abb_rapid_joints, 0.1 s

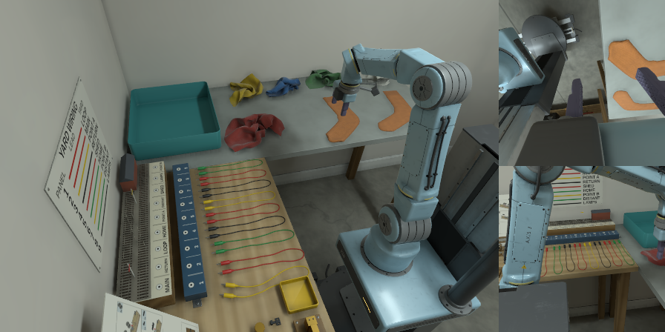R joints 93 8 10 103 -25 81 -106, 100 -409 223, 0 0 -100, 0 -100 0, 72. Torso joints 449. Base. Camera 622 455 865, -15 -71 -69, -98 20 0
MoveAbsJ [92.8,8.1,9.5,103.2,-24.7,81.5,-106.1], vmax, fine, tool0;
g_MoveTo 72.0;
Set_torso [449.1];
Set_base [0.0,0.0,0.0];

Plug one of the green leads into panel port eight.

MoveAbsJ [92.8,8.0,9.5,103.3,-24.7,81.4,-106.1], vmax, fine, tool0;
Set_base [1.9,-47.6,0.0];
